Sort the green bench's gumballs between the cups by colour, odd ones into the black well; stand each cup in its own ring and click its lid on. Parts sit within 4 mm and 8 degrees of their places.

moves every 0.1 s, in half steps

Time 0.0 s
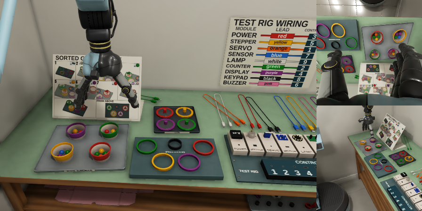C532 R456600422500600500400500507152t500408676i530590678m500590678r470590678e465450340

hold
B504500500
B514500500
B522500500
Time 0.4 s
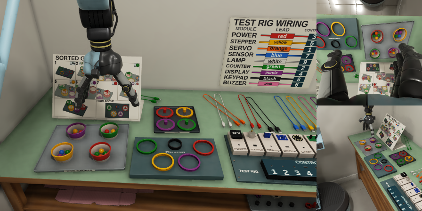C532 R456599424500600500400500507152t500408676i530590678m500590678r470590678e465450342

B520500500
hold
hold
hold
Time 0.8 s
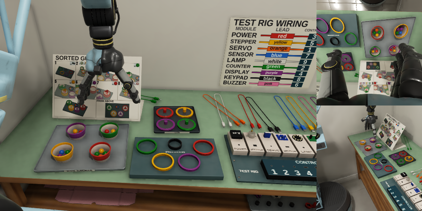C532 R456599429500600500400500507152t500408676i530590678m500590678r470590678e466450347

hold
hold
Ri500504498r500504498
Ri500515493r500515493
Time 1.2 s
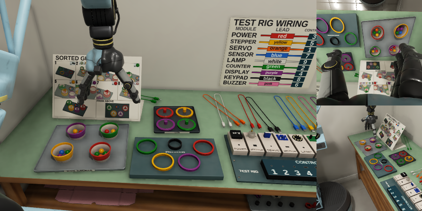C532 R456600430500600500400500507152t500408676i530592677m500590678r470592677e466450347

Ri500524487r500524487
Ri500527483r500527483
Ri500521485r500521485
hold
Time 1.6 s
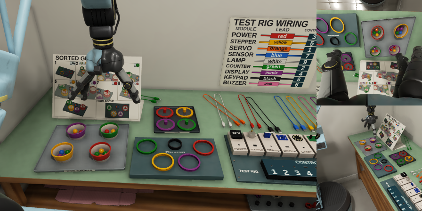C532 R456600430500600500400500507152t500407676i530622659m500590678r470622659e466450347

hold
hold
R492508503497496500500t500501500m500499500
R482518510493490502500t500504500m500496500
R465532519489480500500t500508500m500493500
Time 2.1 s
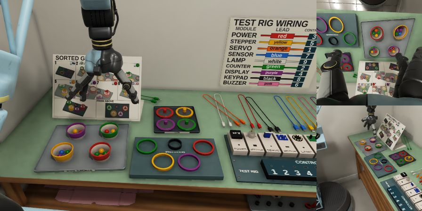C532 R454601430499600498400500504152t500409676i530625657m500588678r470625657e466452350

R455544527486474500500t500510500m500491500
R448550528482470499500t500511500m500490500
R447552530482470499500t500509499m500490499
R446552528482470499500t500507499m500490499
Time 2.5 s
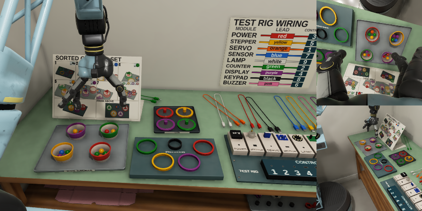C532 R446609435501599487401499486134t500420677i530625657m500577679r470625657e466462365

R444550527483472498500t500506500m500490500
R446550528483472495500t500506500m500490500
R446552528483470495500t500507500m500489500
R444552527483470495500t500508500m500495500
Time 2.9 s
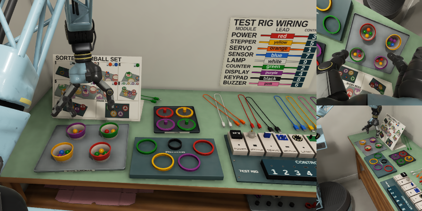C532 R435620441507597475406498466113t500428676i530625657m500564678r470625657e461477380

R444552527484470493500t500508500m500495500
R443552529484470491500t500508500m500496500
R444552527484470491500t500508500
R447550527487472490500t500504500i500499501m500488500r500499501
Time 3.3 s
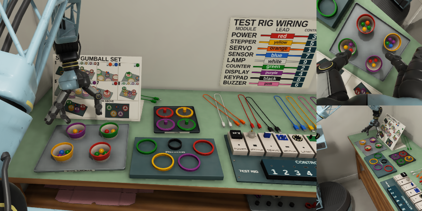C532 R422632447520592465417497445097t500437676i530625657m500557678r470625657e450493394

R451546523487474490500t500498500i500500499m500499500r500500499
R457540520490478490500t500499500
R462536517491480492500t500501500i500501499m500503500r500501499
R471528514493484493500t500504499m500502500
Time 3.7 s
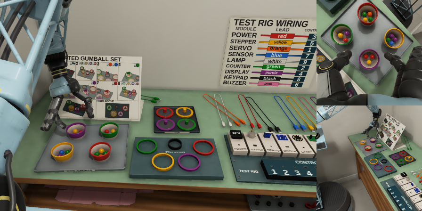C532 R414640451530587462426496433094t500437676i530621660m500555678r470621660e438507401

R476520511496488493500i500503497r500503497
R485514508498492496500i500504496r500504496
R492508503499494499500t500501500m500501500
R499504501i500503497r500503497
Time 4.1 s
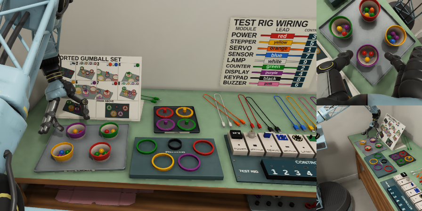C532 R410644453536585461431496428091t500441676i530621660m500556678r470621660e433513403

hold
hold
Ri500503497r500503497
R500502500500502500500
R500516503501510499500i500503497r500503497
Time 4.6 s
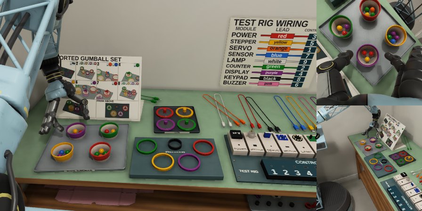C532 R410644453536585461432496427092t500441676i530619662m500556678r470619662e432513403

R502534504501516499500t500501500i500505495m500498500r500505495
R502544504500514500500t500504500m500495500
R501542501500510500500
R500530500t500504500m500495500
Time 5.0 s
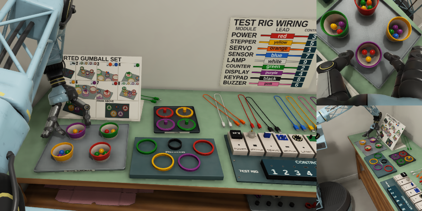C532 R410651454533585458425497433087t500443676i530619662m500553678r470619662e432520406

R501518499t500505500m500495500
R500508500t500505500m500495500
Rt500505500m500495500
R500500500t500505500m500495500
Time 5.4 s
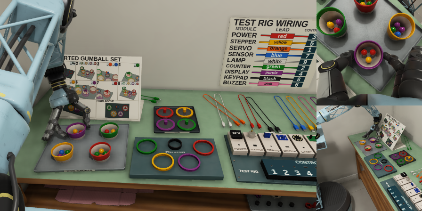C532 R410654454533585458425497434077t500448676i530619662m500548678r470619662e432521406

Rt500505500m500495500
Rt500500501m500499500
Rt500503500i500505496m500494499r500505496
R500498500501500501500t500507499i500501499m500488498r500501499
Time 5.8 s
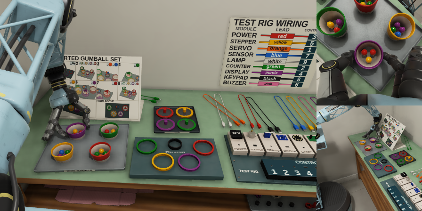C532 R410654454533585458425497434072t500450676i530619662m500545678r470619662e432521406

R501490499503500503500t500511499i500497503m500484498r500497503
R501480496504500507500i500493506r500493506
R500476494515502514500t500511499i500493505m500484498r500493505
R501478493522504521500i500493505r500493505
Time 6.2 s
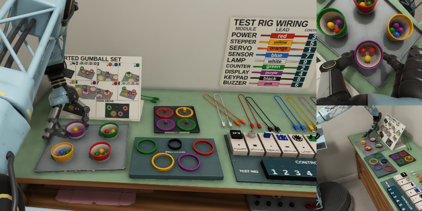C532 R410652453529588462425496434069t500452676i530613667m500544678r470613667e436515404

R504478490526506525500
R503482489528506526500
R501486487529504525500i500501499r500501499
R498488487529504525500
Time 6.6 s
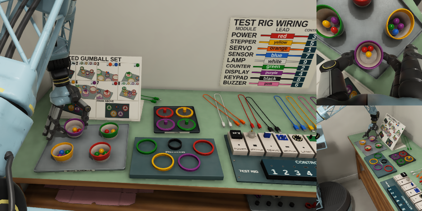C532 R410648451512597480423496436069t500452676i530606672m500544678r470606672e447499397

R498490487528504526500
R501492487528506526500
R502494486529506525500
R500496486532504525500
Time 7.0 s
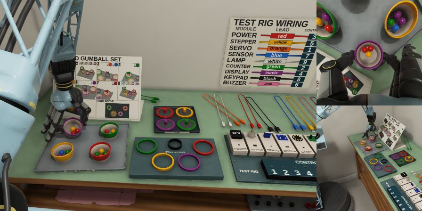C532 R409647449495600500421496439069t500452676i530603673m500544678r470603673e456488390

R500500486530504523500
R502502486529504525500
R501504487530504523500
R500506486530504523500
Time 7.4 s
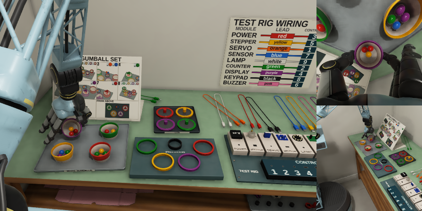C532 R409647447479596521420496440069t500452676i530603673m500544678r470603673e458481385

R497508489530504523500
R501514490530504523500
R503516491532504522500
R501516496533504520500
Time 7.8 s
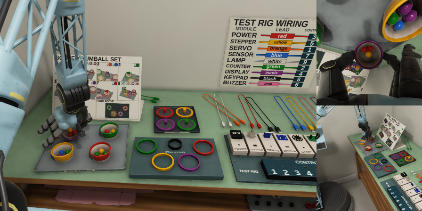C532 R408649445466584541419495442069t500452676i530603673m500544678r470603673e450481385

R495516509532504519500
R487512526529502519500
R474508542527500518500
R466502550527500518500
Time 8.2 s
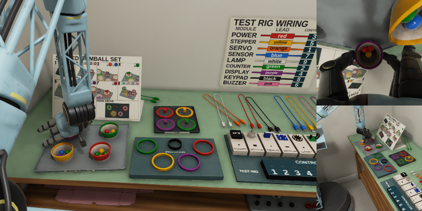C532 R405651450456569558418496442069t500452676i530603673m500544678r470603673e449490392

R466498548526500516500
R474498536520500514500
R488498522513500507500
hold
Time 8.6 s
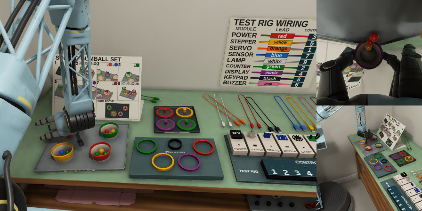C532 R400650458451556567418497442069t500452676i530603673m500544678r470603673e449498396

hold
R499500499501500501500
hold
hold
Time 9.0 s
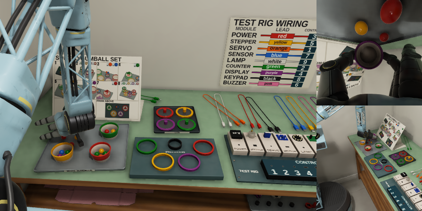C532 R399650458451555567419498442069t500452676i530603673m500544678r470603673e449498397

hold
R500498500494500497500
R499494501490500493500
R494490503480500486500
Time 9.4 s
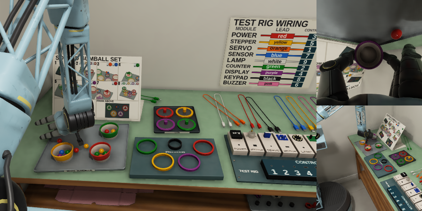C532 R399650458451557566418497442069t500452676i530603673m500544678r470603673e448496396

R493492502471500481500
R492488503465500478500
R492486503464500477500
R492486503464500477500
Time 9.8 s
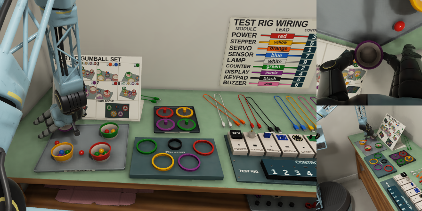C532 R398648459461577550418496443069t500452676i530603673m500544678r470603673e444486390

R489488503465500476500
R490490505465500476500
R489492503463502476500
R490496505463502476500
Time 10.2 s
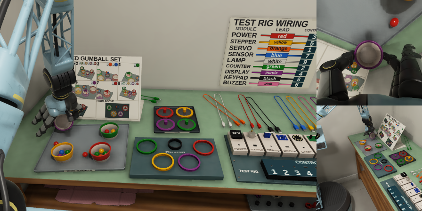C532 R396647459476592530417496444069t500452676i530603673m500544678r470603673e448484388

R490498505464500477500e512534522
R487500505465500478500
R486504503464500477500
R487506505464500477500
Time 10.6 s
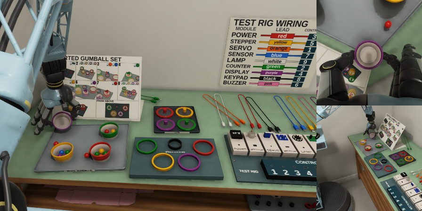C532 R395647459489599509417496445069t500452676i530603673m500544678r470603673e447492393

R489510503464500477500
R490512505464500477500
R490516505464500477500
R492520506465500476500
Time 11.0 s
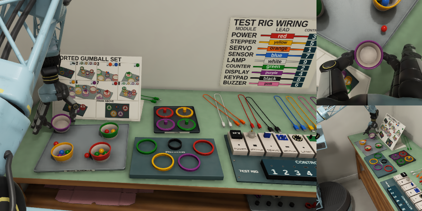C532 R393649459507598481416495446069t500452676i530603673m500544678r470603673e439506401

R494520503467500477500
R496520504468500478500
R496518504473500482500
R497516503480500486500
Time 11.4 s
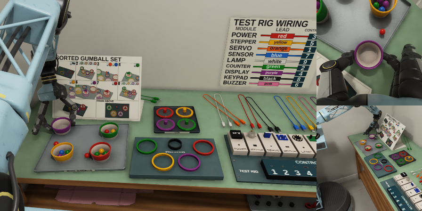C532 R392653460521589460415495447069t500452676i530603673m500544678r470603673e428524407

R500510500487500490500t500508499i500504498m500488498r500504498
R500508500t500503500i500501499m500496500r500501499
R500508500t500499500i500499500m500501500r500499500
Ri500499501r500499501
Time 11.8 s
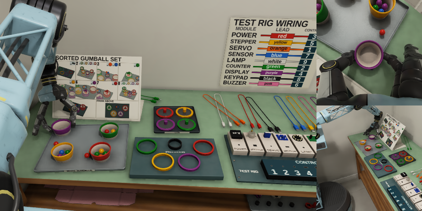C532 R392654460524586455415496447070t500451676i530604673m500545678r470604673e425531408

Rt500499500i500496502r500496502
Rt500499500m500501500
Rt500496500i500501500m500503500r500501500
Rt500492500i500509495m500508500r500509495
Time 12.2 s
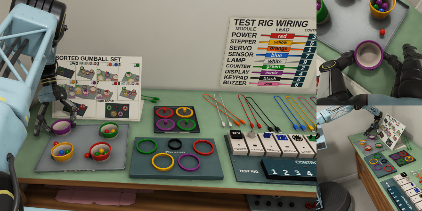C532 R392655460524586455415496447074t500449676i530601674m500547678r470601674e424531408

Rt500490500i500516489m500510500r500516489
R500498500t500489500i500511492m500511500r500511492
R500494500t500491500i500513490m500510500r500513490
R503484500t500495500i500513490r500513490
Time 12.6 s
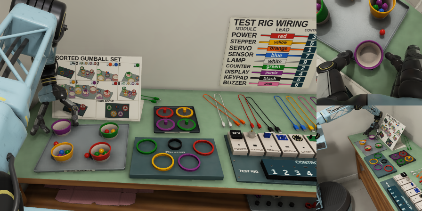C532 R392654460524586455415496447095t500439676i530611668m500557678r470611668e425531408

R507470496503500500500
R519466485509498505500t500505500i500507494m500496500r500507494
R536470474516494512500t500505500m500496500
R550476465522492515500m500496500
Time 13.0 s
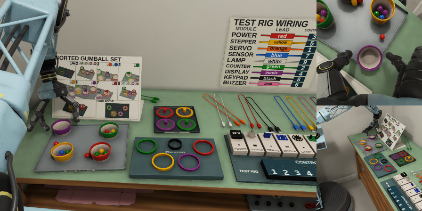C532 R396649457522589460417496445096t500440676i530624658m500559678r470624658e430518405

R557482457525492518500t500501500i500501499r500501499
R562488452527492520500t500497500m500500499
R571492448529490525500t500501500m500499500
R573492446530490526500t500502500m500495500
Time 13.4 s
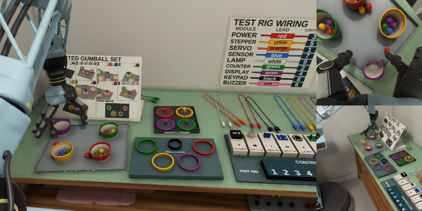C532 R409646448511597480421496439095t500439676i530624657m500558678r470624657e447496396

R572492444529490525500t500507500i500496503m500488500r500496503
R569494447526490525500t500501500i500500499m500498500r500500499
R569496450526490525500m500504500
R568496451526492525500
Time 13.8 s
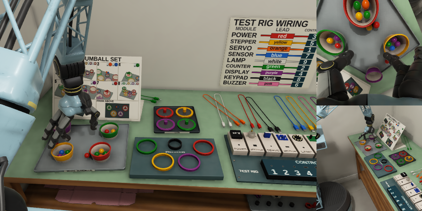C532 R423645437495600500426496433087t500443676i530623658m500553678r470623658e464481383

R562496452523492525500i500502499r500502499
R558496456522492523500i500500501r500500501
R556498462519492521500i500500501r500500501
R550500465518494519500
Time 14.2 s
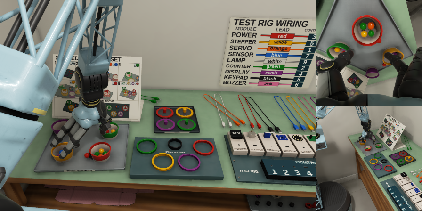C532 R434644429479597515431496428091t500442676i530625657m500556678r470625657e482476373

R544500468516494518500
R543500469515494517500
R535500475512494514500
R525500482509496511500
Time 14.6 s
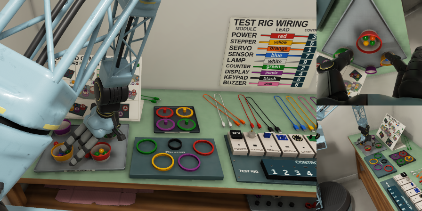C532 R443644422468592524434497425091t500442676i530623658m500556678r470623658e500479364

R514500491
R506502497502500504500
hold
R500500500
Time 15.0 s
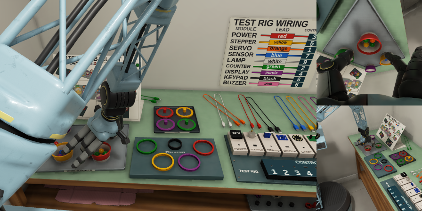C532 R444644421464590526435496424091t500442676i530623658m500556678r470623658e507481361

hold
hold
R497516500500510500500
R496530499500518500500t500501500m500498500
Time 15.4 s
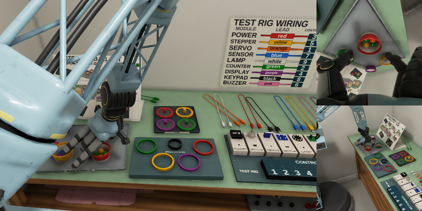C532 R444644421465590526434496425091t500442676i530623658m500556678r470623658e505481363

R493538499501516499500t500504500m500495500
R499538499501510499500
R501530499m500495500
R500520500t500504500m500495500
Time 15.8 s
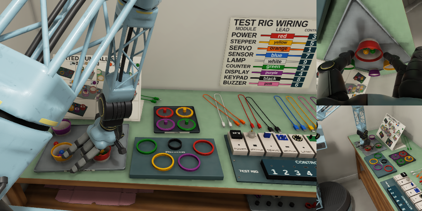C532 R444653421467590530427496432083t500445676i530623658m500552678r470623658e494482371

Rt500504500m500495500
Rt500504500m500495500
Rt500504500m500495500
Rt500505500m500495500
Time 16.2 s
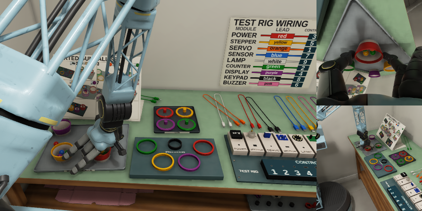C532 R444654421467590530427496431075t500448676i530623658m500547678r470623658e493482372

Rt500505500m500499500
Rt500502499i500501499m500496499r500501499
R500498500t500505499i500498502m500490498r500498502
R499490501497500497500t500509499i500494505m500483497r500494505
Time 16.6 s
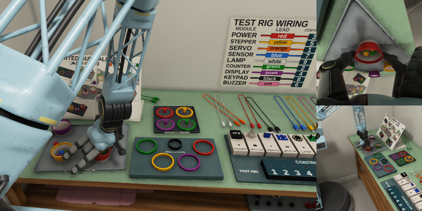C532 R444654421468590530427497431072t500450676i530623659m500546678r470623659e493482372

R500480503491500495500i500491507r500491507
R500476506484502488500t500511499i500491507m500484498r500491507
R500480508477504481500i500494504r500494504
R497482511472504477500i500497502r500497502
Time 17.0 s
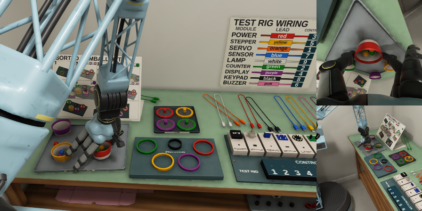C532 R444650422475595521426496433070t500450676i530609670m500544678r470609670e488478371

R497484511471504475500
R500486511471506475500
R502490513471506475500
R500492514471506475500
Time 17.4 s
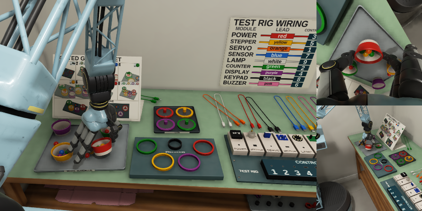C532 R444647424490599505423495436070t500451676i530606672m500544678r470606672e477476375

R502494513470504474500
R500496514470504474500
R500500514471504475500
R502502513470506477500
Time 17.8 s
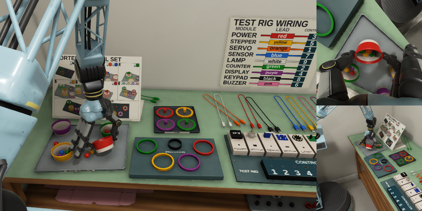C532 R445646426508598482421495439070t500451676i530606672m500544678r470606672e467481382

R503504511468506475500
R502506513468504475500
R500508511470504477500
R500512511470504477500
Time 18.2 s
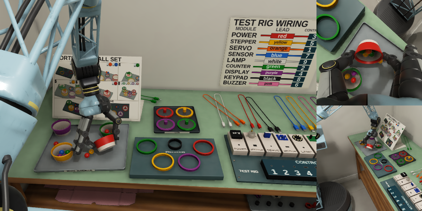C532 R446647428522589460418495443070t500451676i530606672m500544678r470606672e459492392

R499514510470504477500
R499518507470504477500
R500518503468504478500
R508516488468504478500
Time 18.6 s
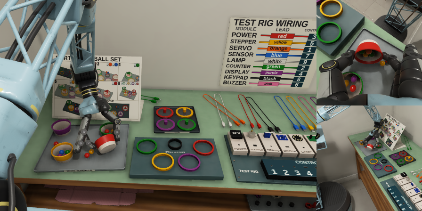C532 R446649429533574442415496447070t500451676i530606672m500544678r470606672e450508401

R518512473470502480500
R528508455473500480500
R535502448474498481500
R531500452477498484500
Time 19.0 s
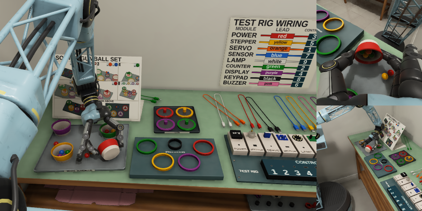C532 R450651423541558430414497448070t500451676i530606672m500544678r470606672e446519406

R524498463480500486500
R512498478
R505498491
R501498499499500499500
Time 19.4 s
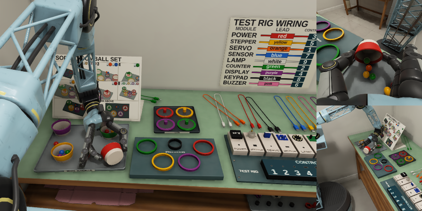C532 R455650416545547424414498448070t500451676i530606672m500544678r470606672e445522407

hold
hold
hold
R501496499504498504500
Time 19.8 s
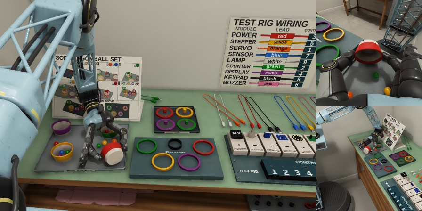C532 R455650416545546424414498448070t500451676i530606672m500544678r470606672e445523407

R501494499510498507500
R501490499520496514500
R501492499529494519500
R503488497533494523500
